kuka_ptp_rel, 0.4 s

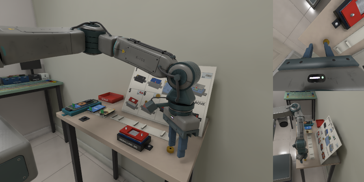R joints -6 80 -73 102 84 72 -53, 453 -334 841, 0 0 -100, 65 76 0, 39. Torso joints 564. Base. Camera 104 -419 1118, 80 53 -28, 56 -83 0

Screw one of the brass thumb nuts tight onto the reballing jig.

PTP_REL {A1 -1.82, A2 -0.26, A3 0.36, A4 0.04, A5 -0.19, A6 -0.40, A7 1.90}
